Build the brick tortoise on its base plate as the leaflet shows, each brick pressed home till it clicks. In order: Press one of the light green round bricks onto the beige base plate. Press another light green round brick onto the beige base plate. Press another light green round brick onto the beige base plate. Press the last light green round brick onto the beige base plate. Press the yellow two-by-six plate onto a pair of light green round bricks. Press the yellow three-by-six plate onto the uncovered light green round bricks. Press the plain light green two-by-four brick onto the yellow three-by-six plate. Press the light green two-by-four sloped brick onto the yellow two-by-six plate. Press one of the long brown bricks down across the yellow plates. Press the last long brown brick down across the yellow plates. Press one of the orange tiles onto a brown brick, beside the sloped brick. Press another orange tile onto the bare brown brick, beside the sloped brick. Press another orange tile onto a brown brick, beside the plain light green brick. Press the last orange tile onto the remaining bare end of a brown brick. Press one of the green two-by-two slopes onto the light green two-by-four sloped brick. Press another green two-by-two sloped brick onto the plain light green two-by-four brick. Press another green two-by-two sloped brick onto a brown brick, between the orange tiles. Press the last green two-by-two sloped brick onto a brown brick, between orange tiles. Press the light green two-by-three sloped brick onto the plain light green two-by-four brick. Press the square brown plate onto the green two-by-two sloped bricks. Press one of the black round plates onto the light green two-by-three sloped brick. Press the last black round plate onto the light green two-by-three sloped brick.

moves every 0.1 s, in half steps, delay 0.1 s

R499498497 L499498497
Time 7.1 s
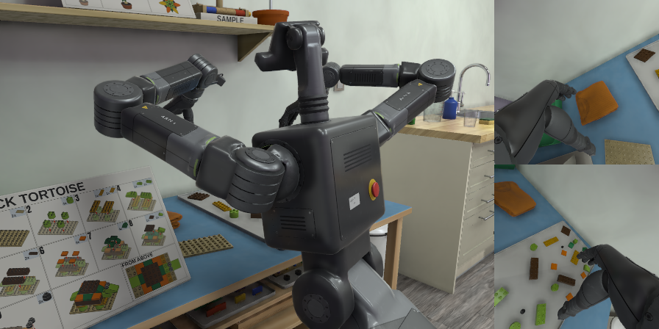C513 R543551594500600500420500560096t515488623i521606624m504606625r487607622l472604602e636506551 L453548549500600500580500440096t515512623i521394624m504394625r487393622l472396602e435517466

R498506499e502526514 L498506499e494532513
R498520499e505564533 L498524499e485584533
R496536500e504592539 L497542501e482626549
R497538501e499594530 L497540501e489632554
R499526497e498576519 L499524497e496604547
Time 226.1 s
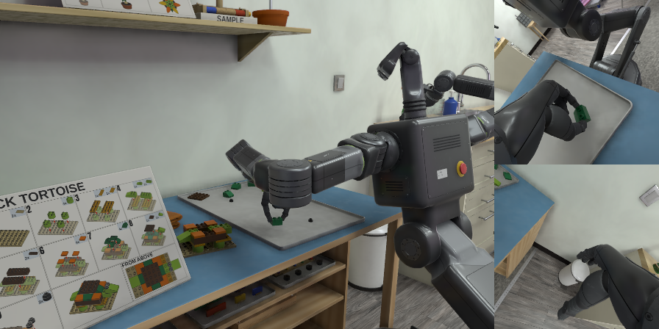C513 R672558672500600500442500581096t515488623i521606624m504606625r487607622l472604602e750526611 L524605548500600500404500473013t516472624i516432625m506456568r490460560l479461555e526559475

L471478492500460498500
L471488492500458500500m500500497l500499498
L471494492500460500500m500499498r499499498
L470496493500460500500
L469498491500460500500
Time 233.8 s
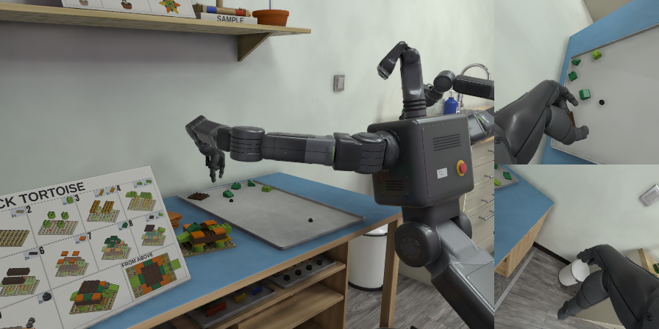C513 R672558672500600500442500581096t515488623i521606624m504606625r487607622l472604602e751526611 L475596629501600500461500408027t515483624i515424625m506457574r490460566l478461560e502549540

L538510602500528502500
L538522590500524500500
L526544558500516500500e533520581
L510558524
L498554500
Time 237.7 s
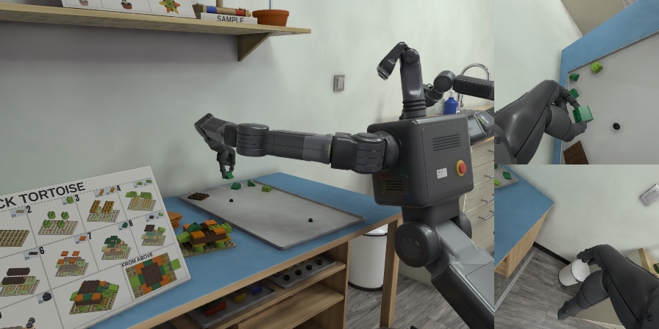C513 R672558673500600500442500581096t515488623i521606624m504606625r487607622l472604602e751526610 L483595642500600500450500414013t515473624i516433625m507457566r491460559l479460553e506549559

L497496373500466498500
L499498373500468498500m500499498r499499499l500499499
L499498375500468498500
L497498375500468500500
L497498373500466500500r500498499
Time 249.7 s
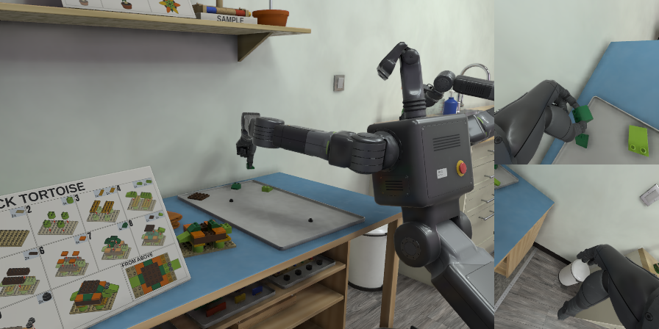C513 R672558672500600500442500581096t515488623i521606624m504606625r487607622l472604602e751526610 L505596683499600500518500402014t515473624i515433625m507456566r491459558l479460553e519548583

L472492391500460498500m500500497r499499498l500499499
L472498389500460498500
L472500389500460498500e467474405
L472498389500460500500
L472496391500460500500m500499499r500498499l500499499
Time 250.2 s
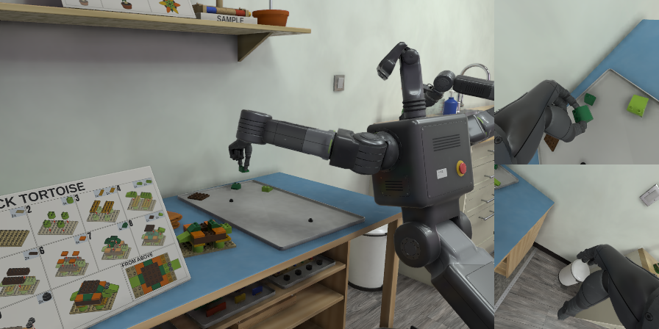C513 R672558672500600500442500581096t515488623i521606624m504606625r487607622l472604602e750526610 L498594657500600500550500413014t515473624i515433625m507456563r490458556l478459552e507540558

L472498391500460498500
L470500392500460498500
L470498392498460499500
L472498391498460500500e496500423
L472498389498460500500e500504422
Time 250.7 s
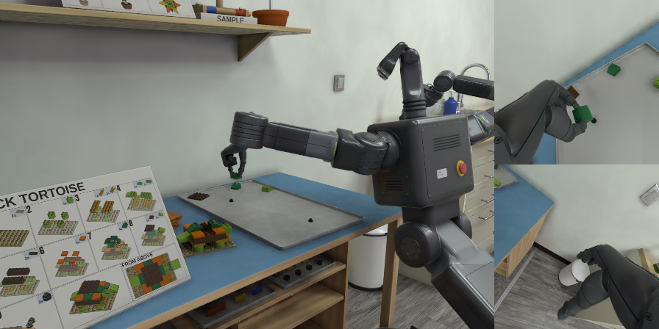C513 R672558672500600500442500581096t515488623i521606624m504606625r487607622l472604602e750526611 L491594630500600500576500435014t515473624i515433625m507455562r490457556l478458551e503539537

L472498391500460500500e504508419
L470498390500458498500
L472498391498460499500
L472500391498460499500
L471498394498460500500
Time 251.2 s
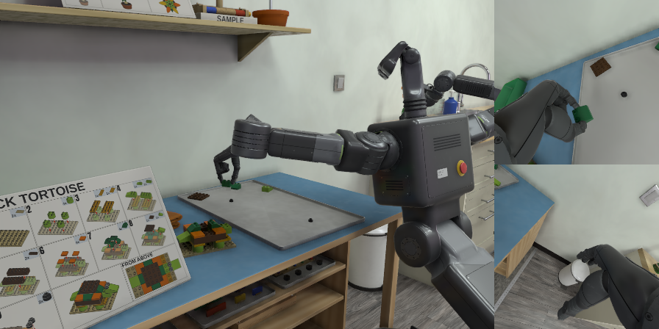C513 R672558672500600500442500581096t515488623i521606624m504606625r487607622l472604602e751526611 L483594601500600501595500467014t515473624i515433625m507455562r490457556l478458551e505543513

L471500394498460500500
L471498394498460500500
L472498391498460500500
L472498391500460500500
L471500392500460500500
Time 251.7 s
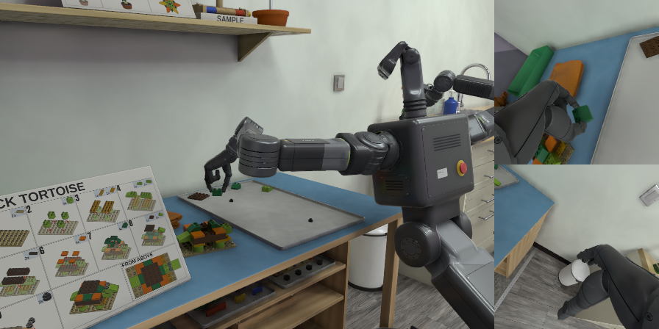C513 R672558672500600500442500581096t515488623i521606624m504606625r487607622l472604602e751526611 L477594577500600500600500498014t515473624i515433625m507455562r490457556l478458551e509548499

L471500394498460500500
L471500394498460499500
L474500397498460499500e532532453
L475504401500462500500e534534461
L479516419498468500500e527530467
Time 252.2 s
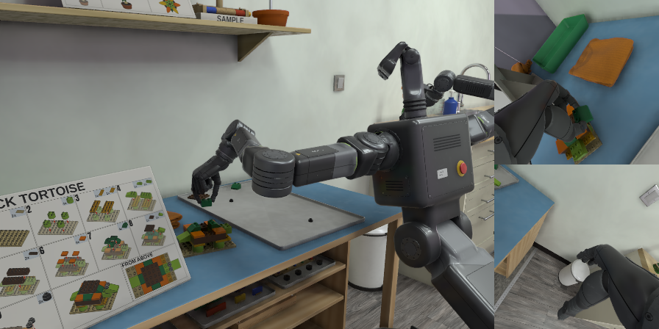C513 R672558672500600500442500581096t515488623i521606624m504606625r487607622l472604602e750526611 L470594551500600500595500531014t515473624i515433625m507455562r490457556l478458551e517556485

L484528440500476500500
L490536467498488500500
L495536487
L500522500
hold
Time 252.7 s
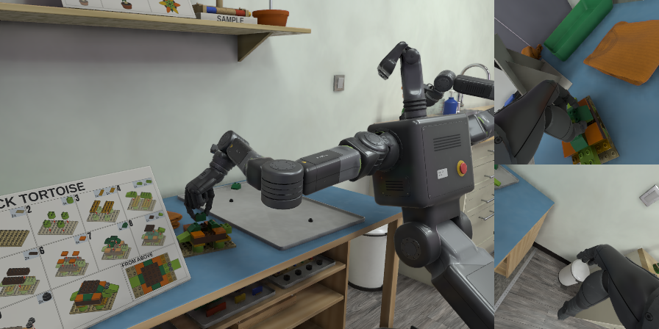C513 R672558672500600500442500581096t515488623i521606624m504606625r487607622l472604602e751526611 L467602540500600500590500544014t515473624i515433625m507455562r490457556l478458551e522561479

hold
hold
Lt502468487
hold
L499498504
L499500506
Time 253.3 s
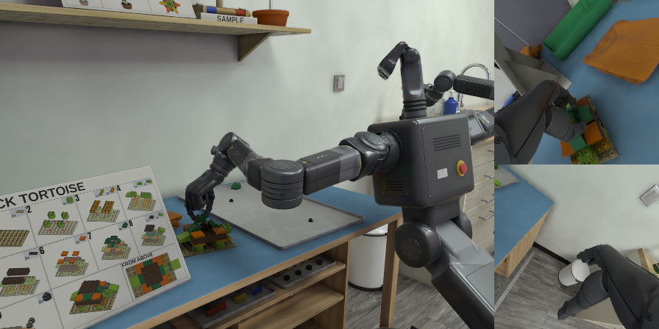C513 R672558672500600500442500581096t515488623i521606624m504606625r487607622l472604602e751526611 L467602540500600500590500544014t514473624i515433625m507455562r490457556l478458551e522561479

hold
hold
L500498502
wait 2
L501502498500496500500
L505506495500494500500
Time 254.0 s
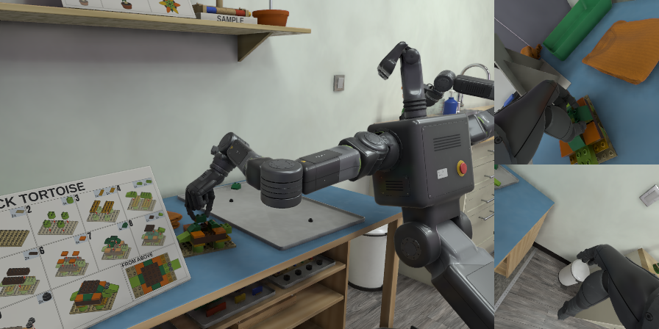C513 R672558672500600500442500581096t515488623i521606624m504606625r487607622l472604602e751526611 L467602541500600500590500544014t514473624i515433625m507455562r490457556l478458551e521560480

L504508493500494500500
L503506495
L502506500
L500508502
L500506502
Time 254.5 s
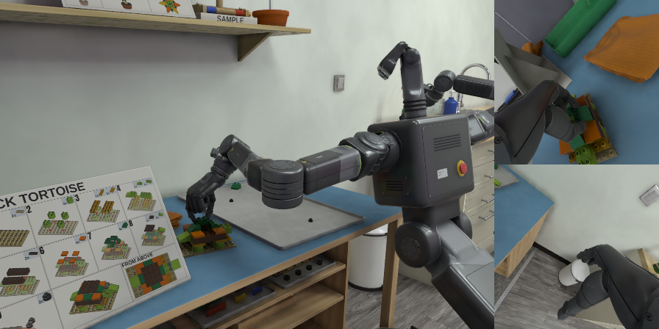C513 R672558672500600500442500581096t515488623i521606624m504606625r487607622l472604602e751526611 L468604540500600500588500547014t514473624i515433625m507455562r490457556l478458551e522561479

L500504500
hold
hold
L500508500
L500512500t504469488
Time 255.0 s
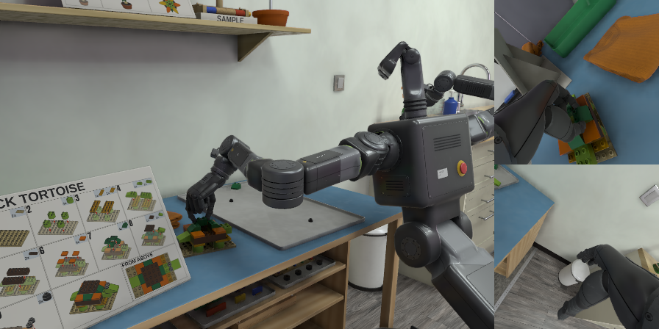C513 R672558672500600500442500581096t515488623i521606624m504606625r487607622l472604602e751526611 L468604540500600500588500547014t514473624i515433625m507455562r490457556l478458551e522561479

L500516500
L500520500
L500522500
L500524500
L500526500
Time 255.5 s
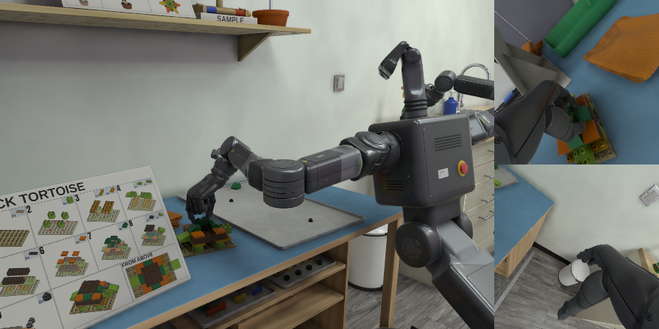C513 R672558672500600500442500581096t515488623i521606624m504606625r487607622l472604602e751526611 L468605540499600501588501547013t513472623i515432626m507455562r490457556l478458551e522561479

L500524500
hold
hold
L500526500497500497500t506466486i507537483
L498528500495500495500t506464484i507539481
L498528500i508539481
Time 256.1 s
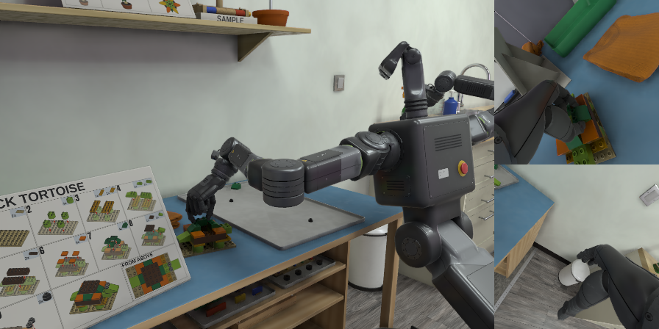C513 R672558672500600500442500581096t515488623i521606624m504606625r487607622l472604602e750526611 L468606540499600500588501547013t513472623i515433625m507455562r490457556l478458551e522560479

Lt506463484
hold
hold
L500528500495500497500
L500530502493502497500
L500530502
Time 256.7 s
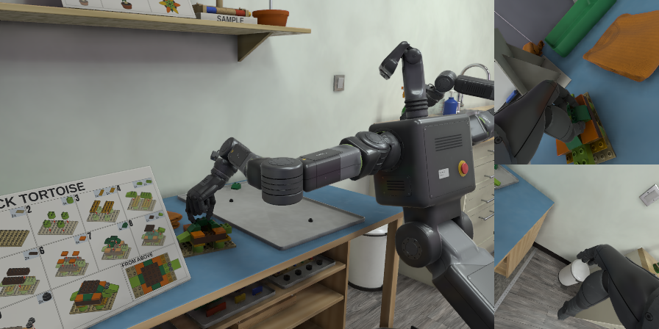C513 R673558672500600500442500581096t515488623i521606624m504606625r487607622l472604602e750526611 L468606540499600498588502547013t512472623i515433625m507455562r490457556l478458551e521560480

hold
hold
L500514500t506472490i506531488
L500502500t502490498i502511498
L500496500t500501500i500499500
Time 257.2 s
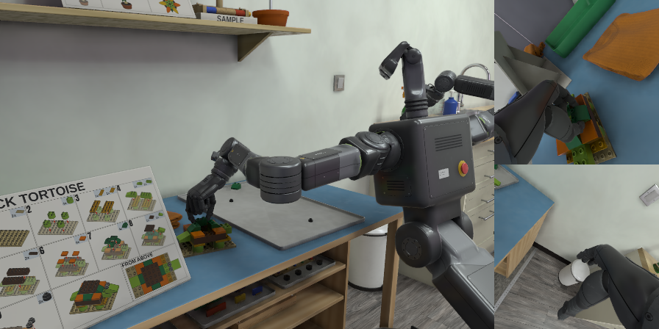C513 R672558672500600500442500581096t515488623i521606624m504606625r487607622l472604602e750526611 L468606540500600496588502547013t512472623i514432625m507455562r490457556l478458551e520559481

L502494500t500501500
L502488500t500501500i500498500
L502478500t500501500i500498500
L500474502t501506500i500495500m500501502r500501501l500501501
L499474502t502509500i500492500m500501506r500501502
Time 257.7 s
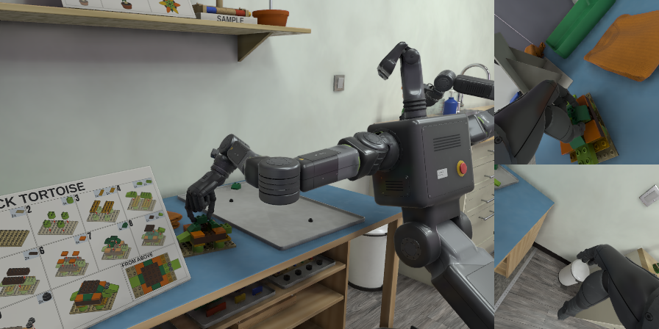C513 R672558672500600500442500581096t515488623i521606624m504606625r487607622l472604602e751526610 L468603540500600496589502546018t511475624i514428626m507455562r490457556l478458551e520559481

L499482502t503508501i501495500r500502506l500501504
L500488500t503497501i501506500m500501510r500502510l501502508
L501490496504498501500t502488501i501513500
L502490491509498502500t501487500i500513500l501501505
L503494493508500500500t500487500i500513500r500500501
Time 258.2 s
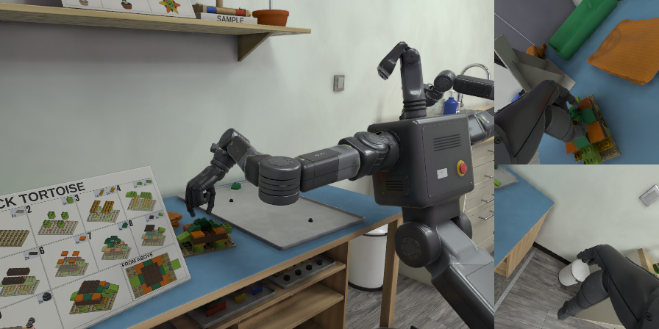C513 R672558672500600500442500581096t515488623i521606624m504606625r487607622l472604602e751526611 L468599540500600497588501547015t515475625i515432626m507457573r490460566l479461559e520559481

L501500498t500496499i500505499
L500502502t502484495i503517494m500499498r500500498l500500498
L500504502t500498500i500504500m499499500r500501500l501500500
Lt500499501i500501501r500500501l500500501
L500502500t499503502r500500501l500500501
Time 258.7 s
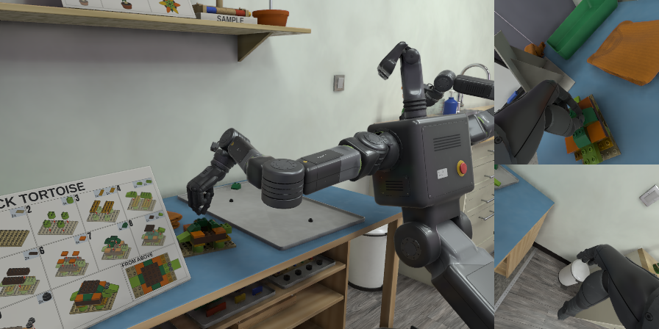C513 R672558672500600500442500581096t515488623i521606624m504606625r487607622l472604602e751526611 L468599539500600500588500547000t516462623i516446624m506456573r490460565l479461559e522560479

L500502500t501491497i502509496m500500499r500499499
L500504500t502477491i504522490m500500497r500500497l500500497
Lt500500501i500498501m500501500r499500500l501500500
L500502502r500500501l500500501
L500506502t500505501m500500502
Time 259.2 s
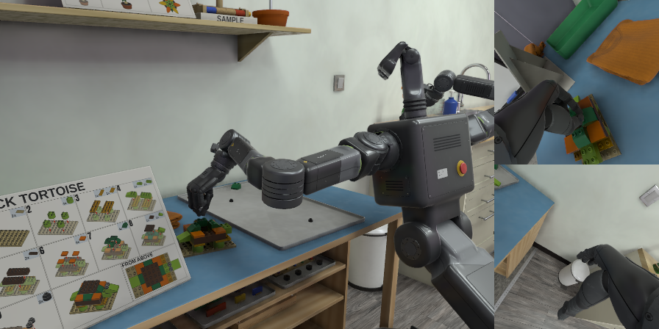C513 R672558672500600500442500581096t515488623i521606624m504606625r487607622l472604602e751526611 L468600539500600500588500547000t515461624i517446625m506457573r490460565l479461559e522560479

L500510502t500502500
L500512502i499499500
L500512502
L500516502
L500520502e502508500
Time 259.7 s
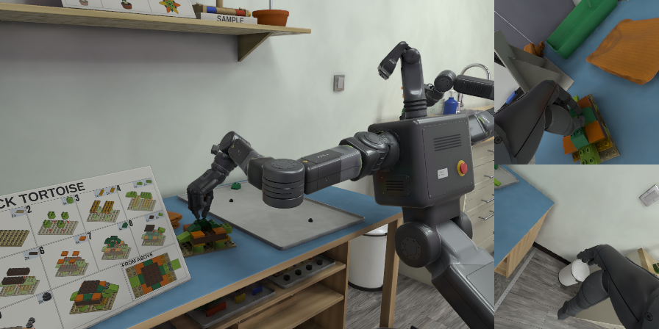C513 R672558672500600500442500581096t515488623i521606624m504606625r487607622l472604602e751526611 L468601539499600500588500547000t515463624i516444625m506456574r490460566l478461560e522560479

L500522502
L500526500
hold
hold
Lt500499500
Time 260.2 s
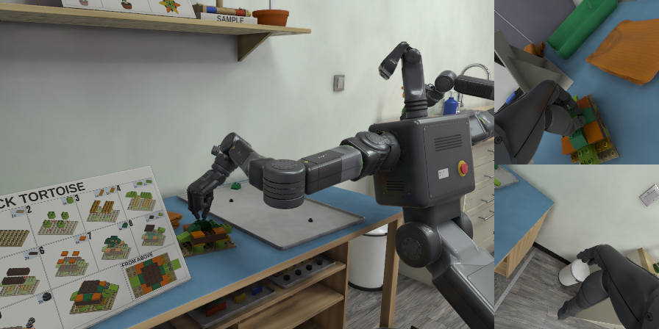C513 R672558672500600500442500581096t515488623i521606624m504606625r487607622l472604602e750526611 L468602539498600500588502547000t515464624i516445625m506456574r490460566l478461560e522561479

Li499498501
hold
L500516500i499497501
L502502500t500498500
L500494500i499497501
L500490500
L501480506t500501500
L505472519500504500500t500501500i500501500
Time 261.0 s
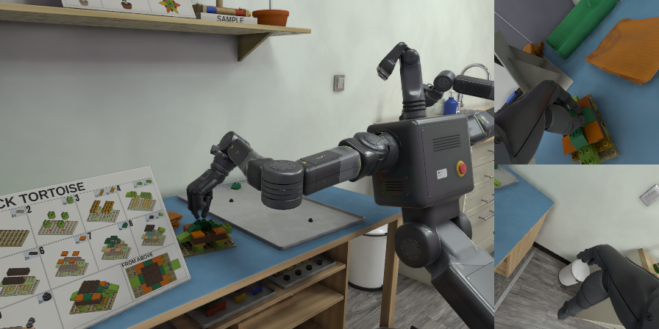C513 R672558672500600500442500581096t515488623i521606624m504606625r487607622l472604602e750526611 L468601539500600500588500547000t515462625i516442626m506456574r490460566l478461560e522561479

L509470545500508500500t500506500i500497500
L513480571500514500500t500511500i499491499
L516488595500520500500t500515500i499485499
L517496609500522500500t500513500
L519498615500524500500
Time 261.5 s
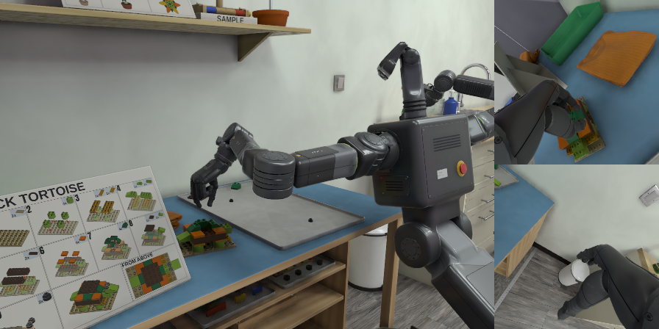C513 R672558672500600500442500581096t515488623i521606624m504606625r487607622l472604602e750526611 L470596552500600500592500539011t515472625i515435625m506456574r490460566l478461560e516556486

L520500619500524500500i500497500
L520498619500524500500e463456587
L519500617500524500500e468456590
L519498617502524500500e474460592
L521500616502524500500e481466593
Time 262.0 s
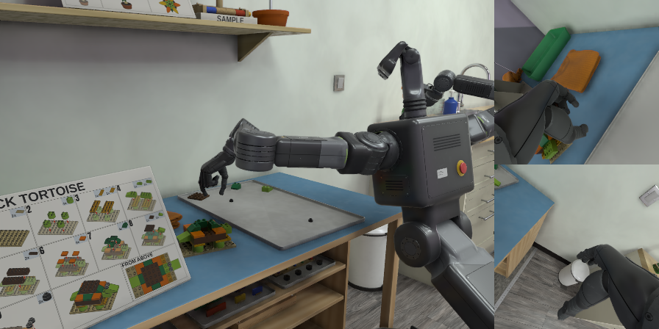C513 R672558672500600500442500581096t515488623i521606624m504606625r487607622l472604602e751526610 L475596580500600499598500520023t515480625i515427625m506456574r490460566l478461560e507545506

L519496617502524500500
L519498617500524500500
L519498617500524500500
L521500616500524500500
L521500616502524501500e508484595
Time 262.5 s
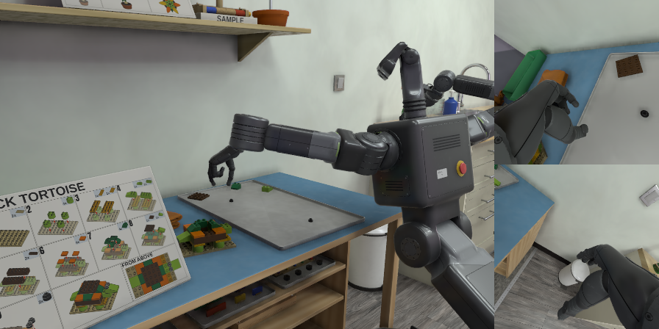C513 R672558672500600500442500581096t515488623i521606624m504606625r487607622l472604602e750526611 L480596609500600499600500500023t515480625i515427625m506456574r490460566l478461560e503539530

L521498616502524501500e513488598
L519496617502524501500
L521500614502524500500
L519498615502524500500
L519498615500524500500
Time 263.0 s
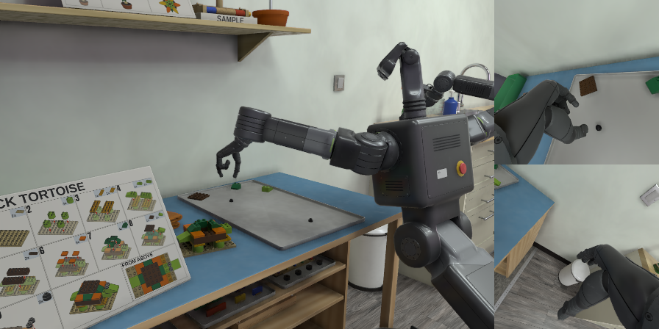C513 R672558672500600500442500581096t515488623i521606624m504606625r487607622l472604602e750526611 L485596638500600500598500479023t515480625i515427625m506456574r490460566l478461560e506537554

L521498614500524502500e539510598
L521498614502524501500e547508594
L518502611502522501500
L516514603502520500500
L512534579502516500500
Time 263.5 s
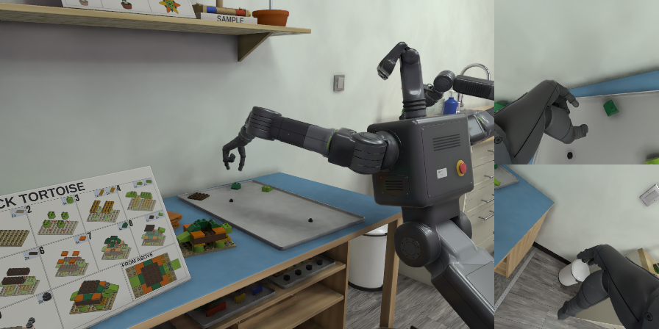C513 R672558673500600500442500581096t515488623i521606624m504606625r487607622l472604602e751526610 L489596667500600499592500460023t515480625i515427625m506456574r490460566l478461560e517540577

L506554542502510501500
L498558511
L498550499
L499530496
L500514498500500500500
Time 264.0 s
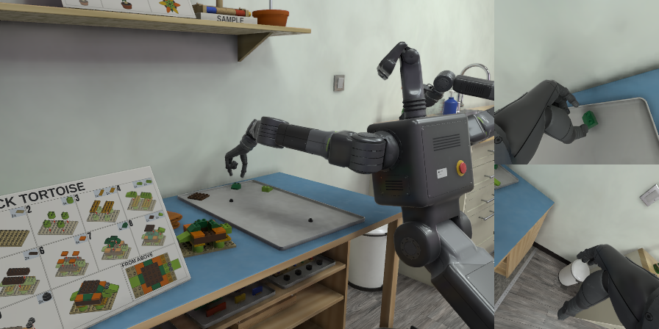C513 R672558672500600500442500581096t515488623i521606624m504606625r487607622l472604602e751526610 L491608678500600500588500453023t515480625i515427625m506456574r490460566l478461560e523549587

hold
hold
hold
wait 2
L499496494
L498496492
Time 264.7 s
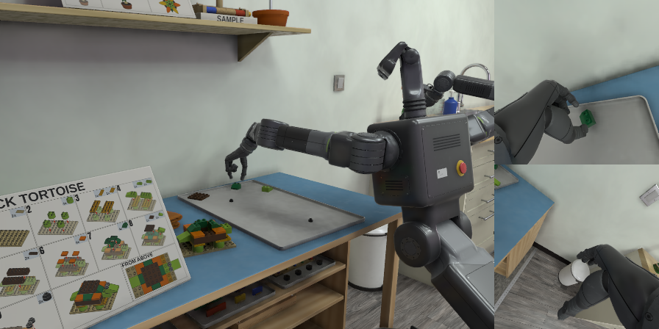C513 R672558672500600500442500581096t515488623i521606624m504606625r487607622l472604602e751526610 L491610678500600500588500453023t515480625i515427625m506456574r490460566l478461560e523550588

hold
hold
hold
L502516500
L502532500
L501538498
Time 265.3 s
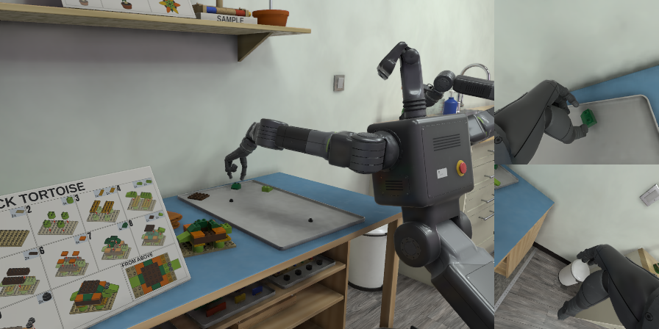C513 R672558672500600500442500581096t515488623i521606624m504606625r487607622l472604602e751526610 L491610677500600500588500453023t515480625i515427625m506456574r490460566l478461560e523550587

L500526498
L499516496
L500508498t500496500i500502500
L500504498t500493500i500504500
hold
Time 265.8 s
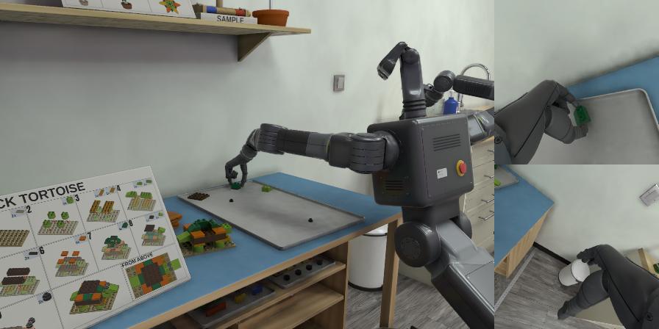C513 R672558672500600500442500581096t515488623i521606624m504606625r487607622l472604602e751526610 L491617677500600500588500453023t515479625i515427625m506456574r490460566l478461560e523554588

Lt500494500i500504500
Lt500499500i499500500
Lt501491497i501509498m500500499r500500499l501500499
Lt502481494i502518495m500500497r500500497l501500497
Lt503475491i504525492
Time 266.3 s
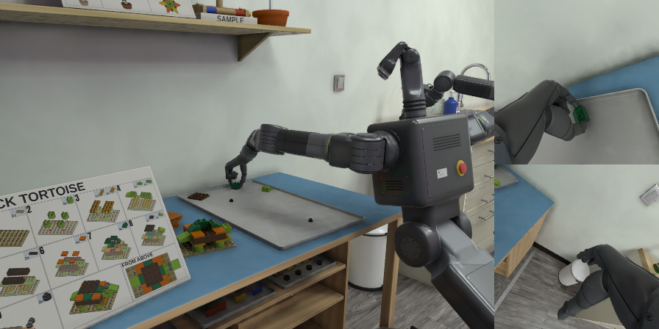C513 R672558672500600500442500581096t515488623i521606624m504606625r487607622l472604602e751526610 L491617677500600500588500453014t515473624i515430625m506456573r490460566l479461559e523554588

L500494498t502477492m500500497r500500497
L500490498t502477492i503525492m500500497r500500497l501500497e500490500
L500484498m500500497e500486500
L499474496m500500497r500500497
L499456496m500500497r500500497l500500498
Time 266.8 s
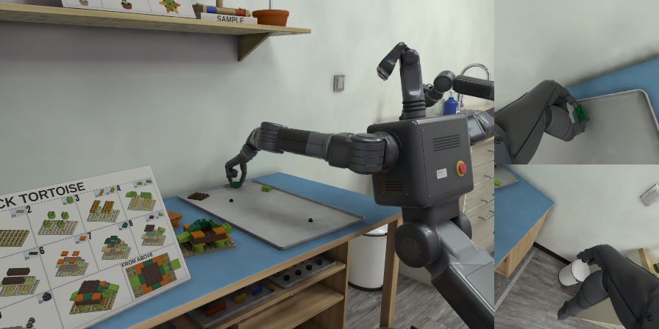C513 R672558672500600500442500581096t515488623i521606624m504606625r487607622l472604602e750526610 L491616677500600500588500453013t515472624i514431625m506456569r490460561l479461555e523553588

L501436498
L501418494m500500497r500499497l500499498
L498412476500496500500
L494418450500492500500e473446455
L491444416500486500500m500499498r499499499l500499499e456450428
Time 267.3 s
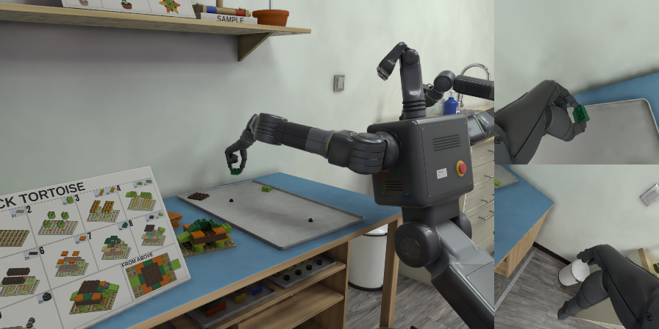C513 R672558673500600500442500581096t515488623i521606624m504606625r487607622l472604602e750526610 L491599675500600500589500454013t515472624i514431625m506456564r490459557l479460552e521545585

L487474392500482500500e448466411
L486496378500478498500e448482399
L486498378500478498500t502477492r500499499l500499499e456486399
L488500378500478498500e463490404
L488498378498478500500e470490400
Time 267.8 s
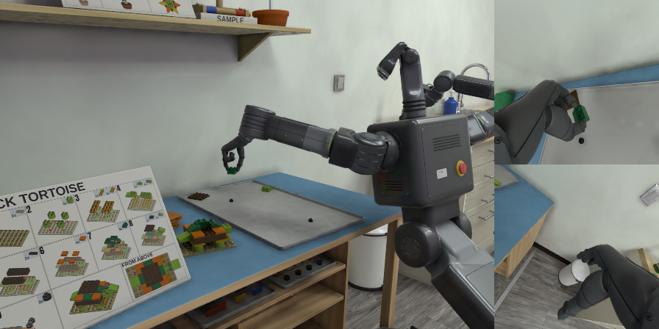C513 R672558672500600500442500581096t515488623i521606624m504606625r487607622l472604602e750526610 L488594649500600501595500469013t515472624i514431625m506455563r490458556l478459551e510537564

L487500376498478500500e475498401
L486500378498478499500e481498402
L486502378500478498500
L486498378500478498500
L488498378500478500500
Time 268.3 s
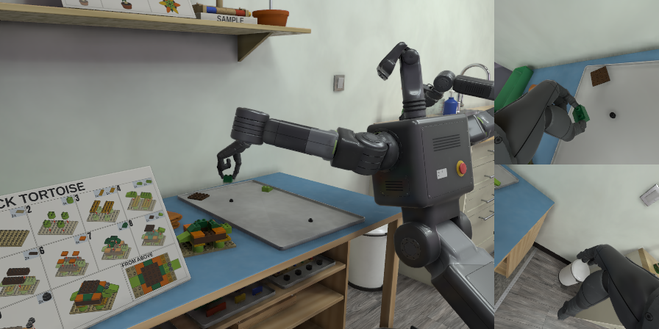C513 R672558672500600500442500581096t515488623i521606624m504606625r487607622l472604602e750526611 L485594619500600501599500487013t515472624i514431625m506455563r490458556l478458551e504536539

L488498378498480500500
L488500378498478500500
L486500380498478499500
L487500382500478498500
L486498380500480500500
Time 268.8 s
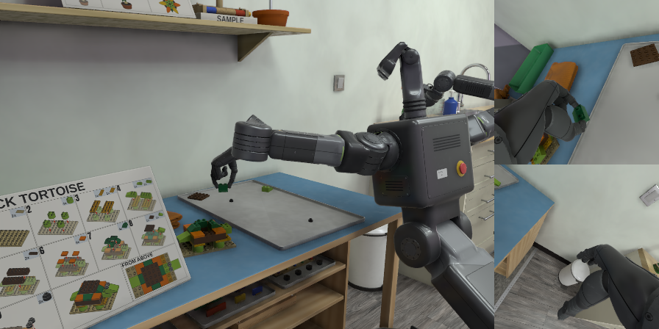C513 R672558672500600500442500581096t515488623i521606624m504606625r487607622l472604602e750526611 L482594589500600500600500505013t515472624i514431625m506455563r490458556l478458551e505542514

L486498380498478500500
L488498380498478500500
L489500381498478500500t501477492r500499500
L488500380500478500500
L487498382500478498500e558558425
